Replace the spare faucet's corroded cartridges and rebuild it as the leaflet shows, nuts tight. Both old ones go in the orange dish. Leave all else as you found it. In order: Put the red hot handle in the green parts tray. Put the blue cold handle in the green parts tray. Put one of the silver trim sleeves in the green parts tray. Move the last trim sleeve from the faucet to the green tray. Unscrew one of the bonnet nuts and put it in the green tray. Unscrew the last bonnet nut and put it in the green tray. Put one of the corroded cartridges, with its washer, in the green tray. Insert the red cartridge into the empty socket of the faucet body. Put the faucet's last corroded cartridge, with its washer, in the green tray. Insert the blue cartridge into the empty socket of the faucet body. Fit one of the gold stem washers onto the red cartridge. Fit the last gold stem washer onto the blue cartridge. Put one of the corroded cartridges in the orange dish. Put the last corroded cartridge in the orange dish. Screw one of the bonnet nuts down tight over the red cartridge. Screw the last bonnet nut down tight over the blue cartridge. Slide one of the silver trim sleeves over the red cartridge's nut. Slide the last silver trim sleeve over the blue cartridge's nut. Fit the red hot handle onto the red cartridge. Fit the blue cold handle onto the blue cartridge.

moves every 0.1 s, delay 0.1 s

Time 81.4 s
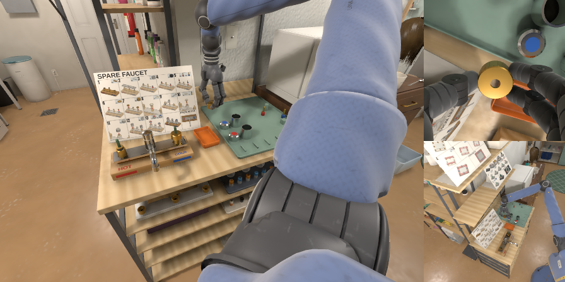C537 R501600454500600499566499424030t500472676i515525678m485525678e582483386 E444537

R513534535501518500500
R507537526501515500500
R503536516501512500500
R500527506502508500500
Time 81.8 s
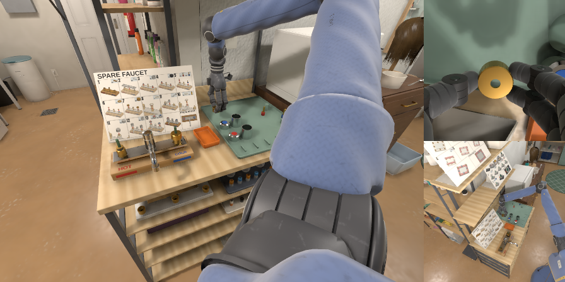C537 R506614469500600498544499410030t500472676i515525678m485525678e579493393 E444537

R500517500
R499506498
hold
R500499499500500500500
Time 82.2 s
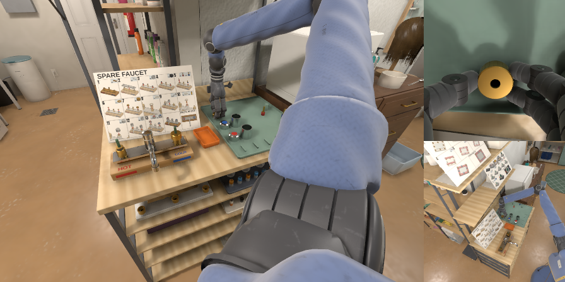C537 R506623471500600500537500407030t500472676i515525678m485525678e579499396 E444537

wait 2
Rt500511496i500493498m500490497
Rt500504499i500498499m500497499
R500498498t500499500i500501500m500501500
Rt500498500i500502500m500502500
R500497498t500497500i500503500m500503500
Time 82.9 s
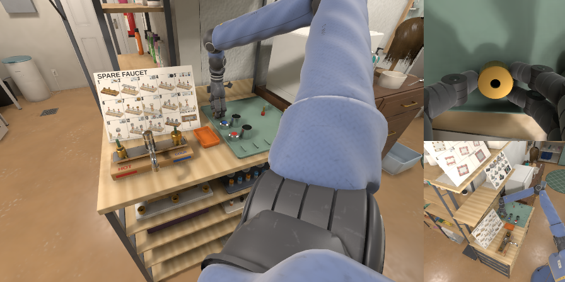C537 R506623471500600500537500407033t500470676i515527678m485526678e579499396 E444537

R500494499t500496500i500504500m500504500
R500485499500503500500t500495500i500506500m500506500
R500475497500506500500t500497500
R496469490500510500500
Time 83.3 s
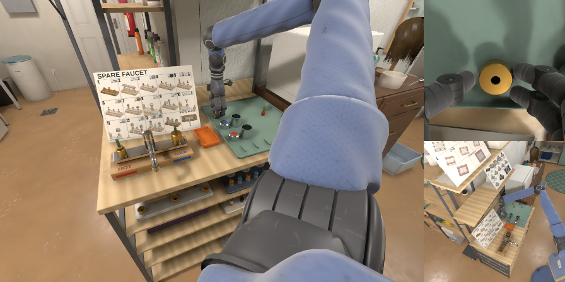C537 R506619471500600500534500406043t500466676i515532678m485531678e579497395 E444537

R492468483500514500500
R487473475500516500500e497483492
R483479469500518500500e495481492
R482483467500518499500
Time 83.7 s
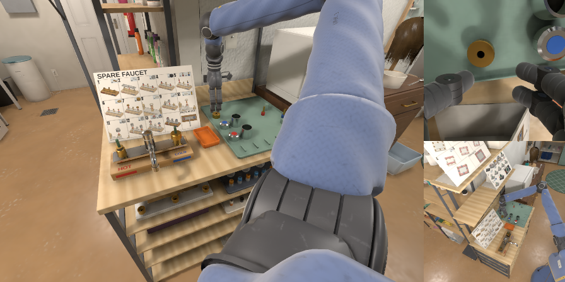C537 R502608463500600500513500401046t500465676i515534678m485533678e581491391 E444537

R483487468499518500500e498491495
R484488469499518501500e495486493
R485488470499518500500
R484487470499519500500
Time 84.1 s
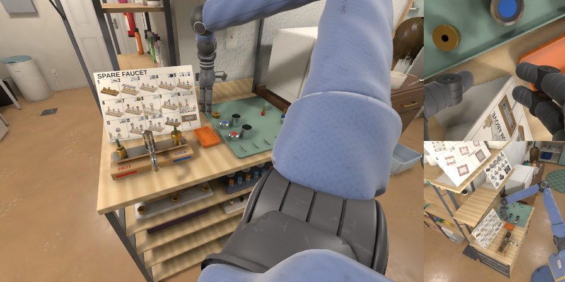C537 R495603450500600501486501401046t500465676i515534678m485533678e581484387 E444537

R485488470499519501500
R485488471499518501500e500496498
R485489471499518500500e491483493
R484488471499518500500e491485494
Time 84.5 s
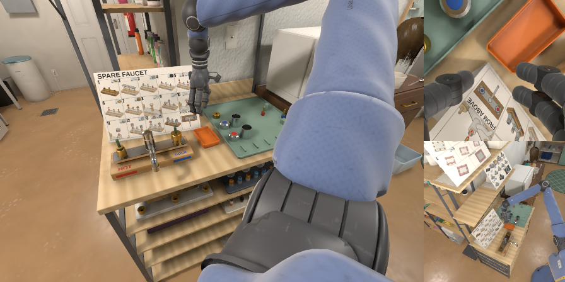C537 R488598438500600500459500409046t500465676i515534678m485533678e581482386 E444537

R485488470499519500500e497495497
R485488471499519501500
R485488471499518501500
R485488470499518500500
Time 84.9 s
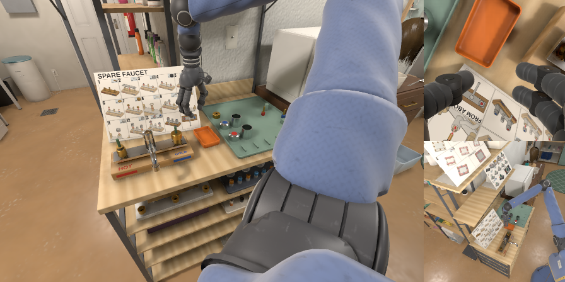C537 R481593426500600500435500424046t500465676i515534678m485533678e579477383 E444537

R484487468500518500500
R482486466500518500500
R481486465499518500500
R480488464499518501500
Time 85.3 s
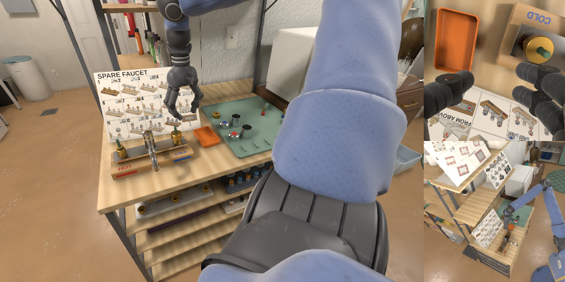C537 R474588412500600501417501444046t500465676i515534678m485533678e577475382 E444537

R481491465499516501500
R486501473499512500500
R491510483499508500500
R496509492499504501500
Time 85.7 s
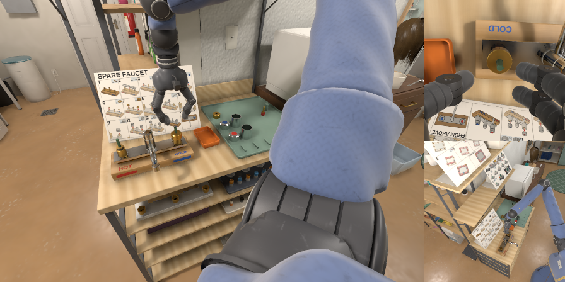C537 R467587400501600501407501464046t500465676i515534678m485533678e572472383 E444537

hold
hold
hold
R499506498
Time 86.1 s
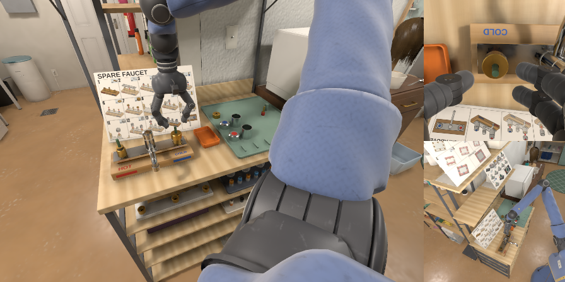C537 R466589398500600500406500466046t500465676i515534678m485533678e572473384 E444537

R500516499
R500524500
R500527499
R500523498
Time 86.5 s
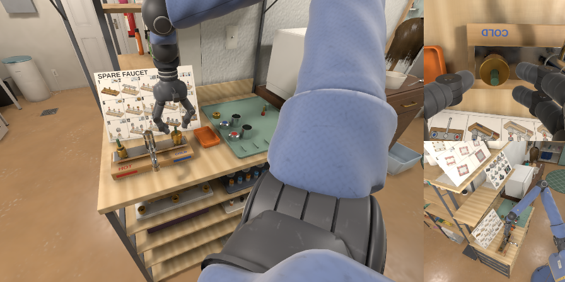C537 R466597399500600500406500466046t500465676i515534678m485533678e571476386 E444537

R501516498
R501508498
hold
hold
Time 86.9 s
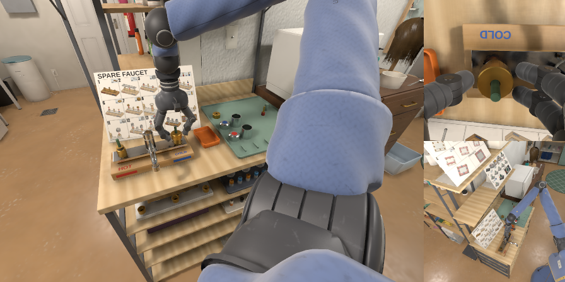C537 R466604398500600500406500465046t500465676i515534678m485533678e569479389 E444537

hold
R500498499500499500500t500505500i500496500m500496500
hold
R500498498500498500500t500505500i500496500m500496500
R500499498500498500500t500505500i500496500m500496500
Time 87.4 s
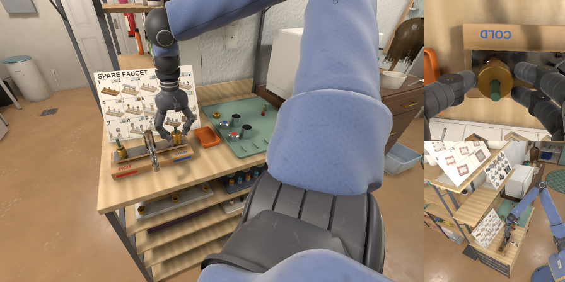C537 R466604399500600500406500465040t500468676i515531678m485530678e569479389 E444537

R500499498500498500500t500499500i500496500m500496500
R500498499500496500500t500499500i500496500m500496500
R500498499501487500500i500496500m500496500
R500499499501477500500i500496500m500501500
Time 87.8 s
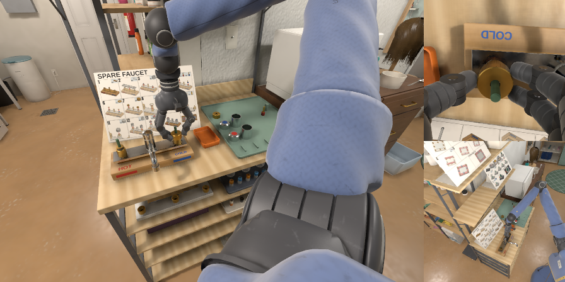C537 R466604399500600499408500461035t500469677i515527678m485527678e569479389 E444537

R500499498500465500500t500506498i500497499m500497499
R500498498500455500500t500511497i500493498m500493498
R499498499500451500500t500516496i500490497m500489497
R499497499501451500500t500514496i500490497
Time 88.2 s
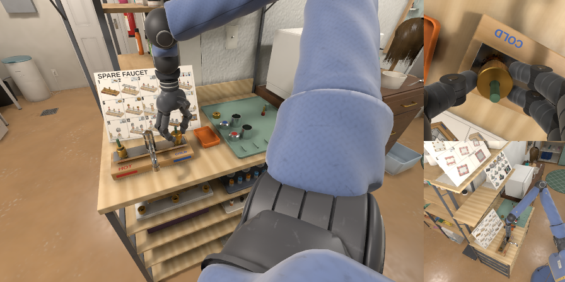C537 R466604398500600499437500422033t500470676i515526678m485525678e568477388 E444537

R499497498501451500500t500515496i500489497m500489497
R499498498500450500500
R499497498500451500500
R499497498500451501500
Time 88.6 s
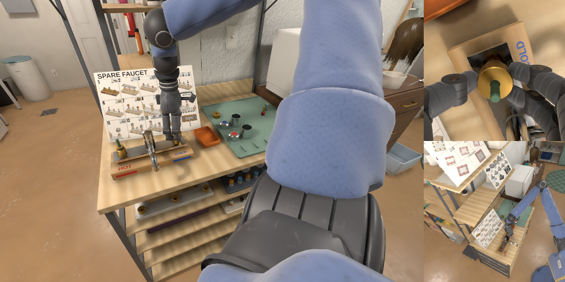C537 R466604399501600500506500400031t500471676i515525678m485524678e565472385 E444537

R499498498500451501500
R499498497501451500500
R499498497501450500500
R499498497500450500500
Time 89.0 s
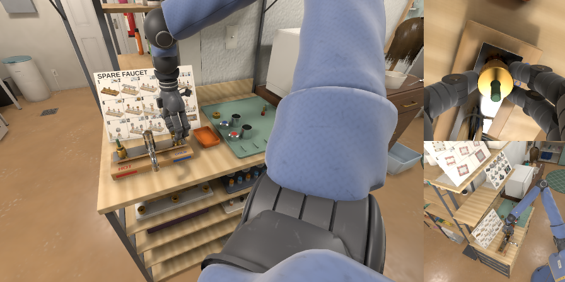C537 R466604398500600500571500430031t500472676i515525678m485525678e564469383 E444537

R500498497500451500500
R500498497500452500500
R500498497500451501500
R500498497500450501500
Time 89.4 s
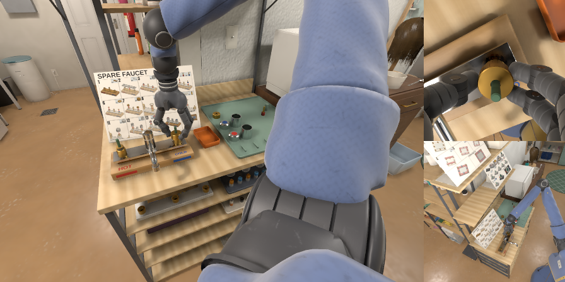C537 R466604398501600500600499496031t500472676i515525678m485525678e561464380 E444537

R500498497500450500500
R500498497500451500500
R501498498500451500500
R501498498500451501500
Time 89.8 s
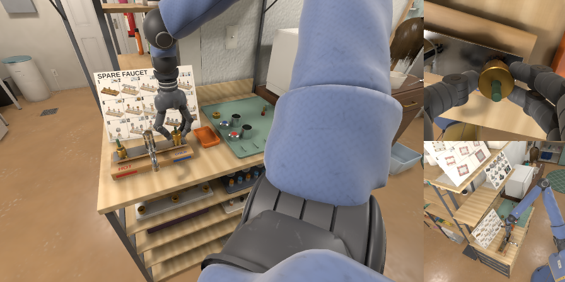C537 R466604398501600500577499564031t500472676i515526678m485525678e559461377 E444537

R501498498500451501500
R501498498500455500500
R500498498500471500500
hold
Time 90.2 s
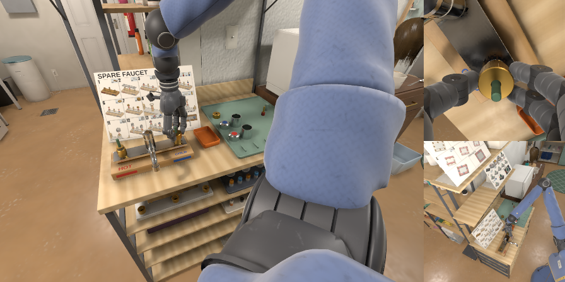C537 R466604398500600500515500599031t500472676i515526678m485525678e558457374 E444537

hold
hold
R500498498500501500500t500507498i500494498m500494498e503505505
R500498498500503500500t500501500i500499500m500499500e507512510
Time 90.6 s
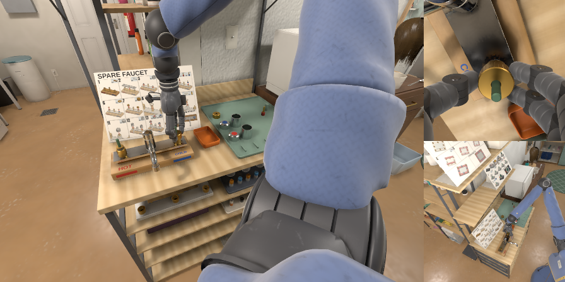C537 R466604398500600500506500600031t500472676i515526678m485525678e557457374 E444537

R500498498500510500500t500498500i500501500m500501500e512519515
R500498499500518500500t500497500i500502500m500502500
R500499499500532500500t500496500i500504500m500503500
R500498498500544500500t500494500i500506500m500506500
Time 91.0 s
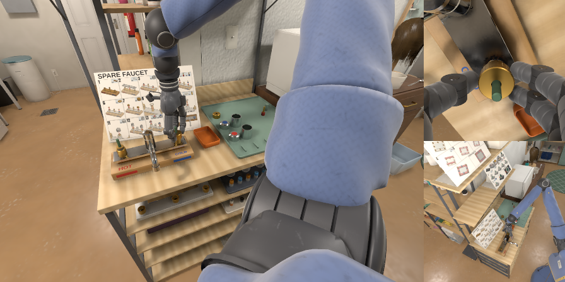C537 R466604398500600500520500598035t500470677i515528678m485528678e561462378 E444537

R500498498500549500500t500496500
R499499499500549500500
R499499499500549500500
R500499499500550500500
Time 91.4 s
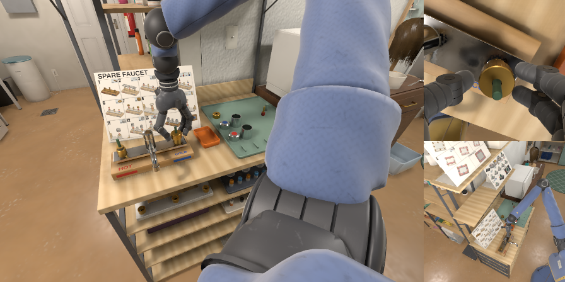C537 R466603398500600500578500563045t500465677i515533678m485533678e563465381 E444537

R500499499500550500500
R500498499500549500500
R500498499500549500500
R500499499500549500500
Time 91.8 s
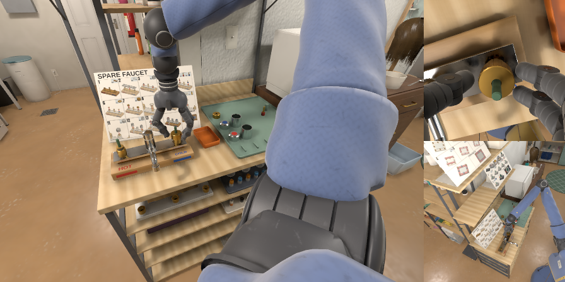C537 R466604398500600500600500502046t500465677i515533678m485534678e565469383 E444537

R500499499500549500500
R501498499500549500500
R500498499500549500500
R500499499500549500500
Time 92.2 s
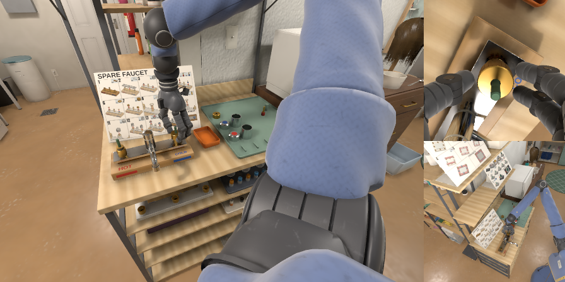C537 R466604398500600500569500428046t500465677i515533678m485534678e566473386 E444537

R501499499500549500500
R501498499500547500500
R500498499500546500500e500502502
R500499499499547500500
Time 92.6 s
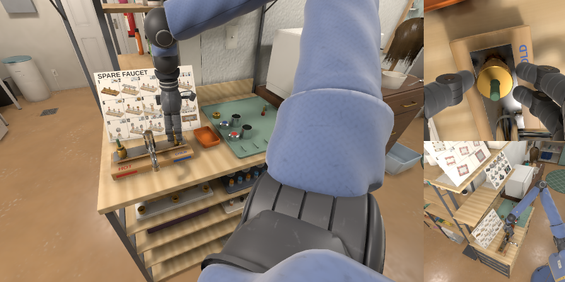C537 R466604398500600500513500401046t500465677i515533678m485534678e568477388 E444537

R501498498499548500500
R501499498500548500500
R501499499500548500500
R501499498500547500500
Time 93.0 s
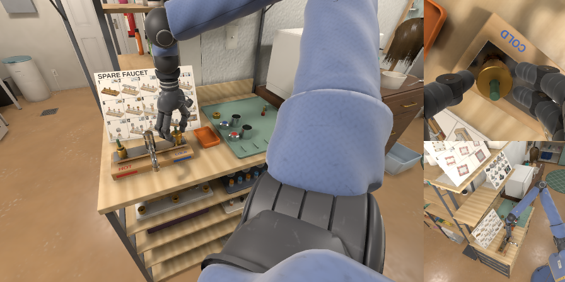C537 R466604399500600499445499416046t500465677i515533678m485534678e569478389 E444537

R501498498500547500500
R500498498500547500500
R500498498500547500500
R501499498499547500500
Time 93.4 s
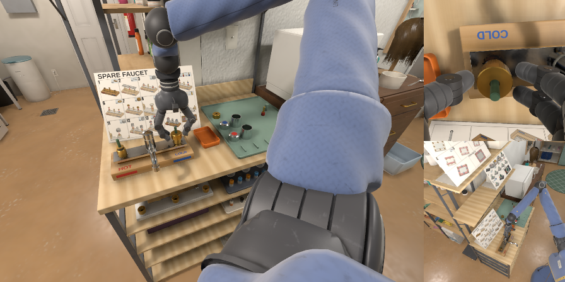C537 R466604398500600500402500481046t500465677i515533678m485534678e570482390 E444537

R501499498499547500500
R500499498500547500500
R500498498500547500500
R500498498500544500500
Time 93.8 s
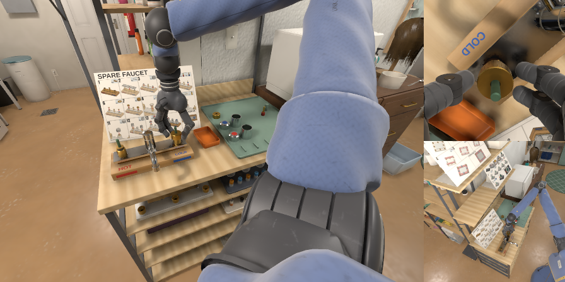C537 R466604398500600500413500549046t500465677i515533678m485534678e571484392 E444537

R500498498500529500500
R500498498500511500500
hold
hold
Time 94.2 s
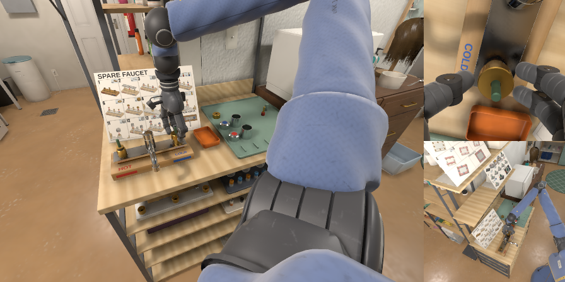C537 R466604398500600500443500582046t500465677i515533678m485534678e571486393 E444537

R500499499500499500500t500505500i500494500m500494500
R500499499500498500500
R500499499500498500500t500505500i500494500m500494500
R500498498500498500500t500505500i500494500m500494500
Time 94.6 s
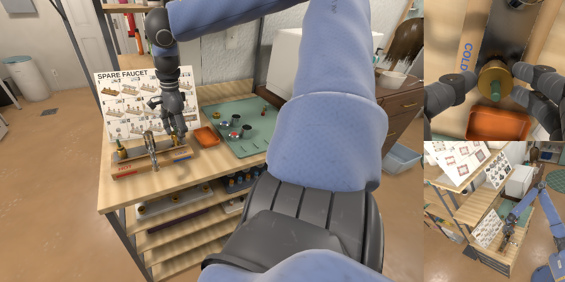C537 R466604398500600500441500581037t500469677i515529678m485529678e571486393 E444537

R500498498501497500500t500501500i500494500m500494500
R500498498501495500500t500501500i500499500m500499500
R500498499500487500500t500506498i500496498m500496498
R500498499500477500500t500513496i500492497m500492497
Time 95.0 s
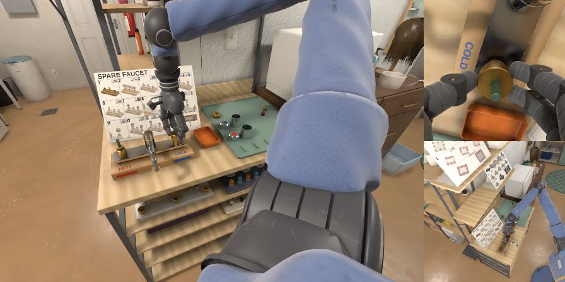C537 R466604398500600500436500577034t500470677i515527679m485526679e571485392 E444537

R501498499500466500500t500516494i500488496m500488496
R500498499500457500500t500516495
R500498499500453500500
R500498499501452500500
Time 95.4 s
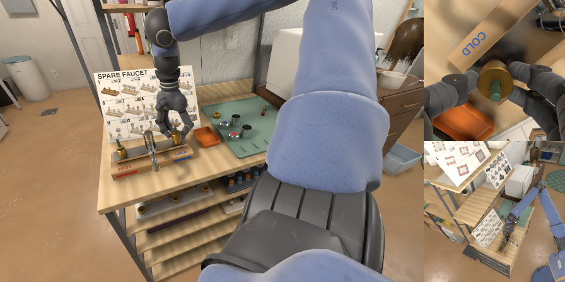C537 R466604398500600500405500532031t500472676i515525678m485525678e570483391 E444537

R500498499501453500500
R499498499500452500500
R499498499500452500500e499499499
R499498499500452500500
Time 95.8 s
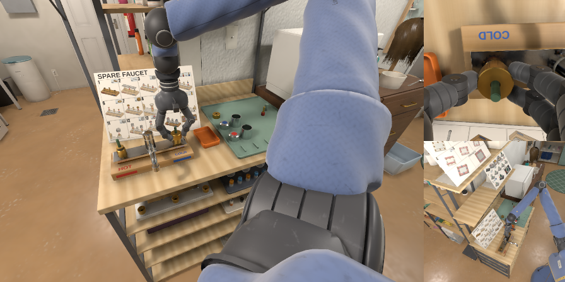C537 R466604398500600500407500462031t500472676i515525678m485525678e569480390 E444537

R499498499500452500500
R499498499501453500500
R499498498501453500500
R499498498500452500500
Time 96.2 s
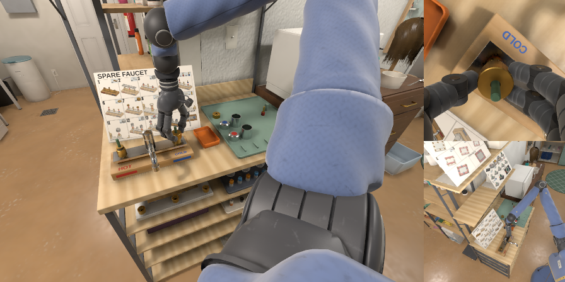C537 R466604399500600500455500411031t500472676i515525678m485525678e568477388 E444537

R499498498500452500500
R499498498500452501500
R499498498500452501500
R499498498500452500500
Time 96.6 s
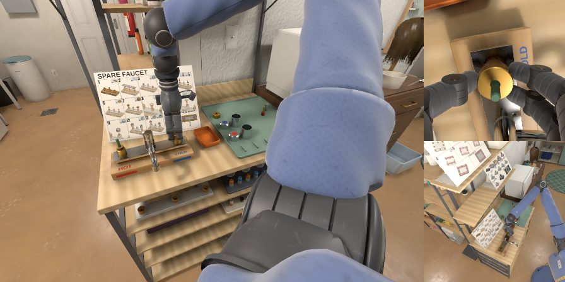C537 R466604399500600499525499403031t500472676i515525678m485525678e566473386 E444537

R499498497501453500500
R499498497501453500500
R499498497500452500500
R499498497500452500500
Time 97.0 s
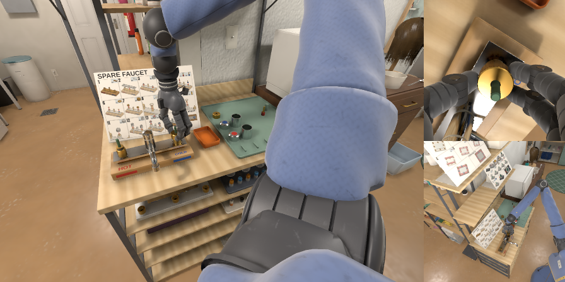C537 R466603398501600500582500443031t500472676i515525678m485525678e564469383 E444537

R500498497500452501500
R500498497500452501500
R500498497500452500500
R500498497500452500500
